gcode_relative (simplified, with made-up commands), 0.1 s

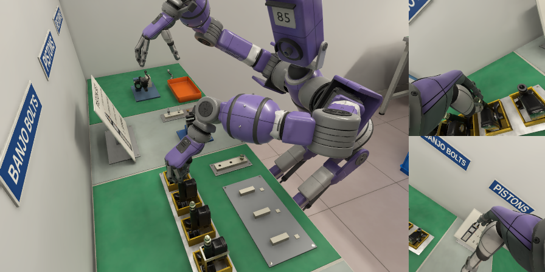R 586 -121 1182, 0 0 -100, 100 0 0, 96, tips 15 -12 123, 21 106 124, 4 106 125, -13 107 122. L 623 172 935, 0 0 -100, -98 -20 0, 3, tips 16 -38 124, 25 -59 126, 6 -54 124, -10 -41 59. Base. Camera 733 726 1491, -26 -76 -59, -94 35 -4

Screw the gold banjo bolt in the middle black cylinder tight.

T2 G91 G1 X-0.1 Y1.1 Z0.3 A-0.2 B0.1 C-10.7 S0.0
T2 M100 (ring) 0.0 -0.8 -2.5
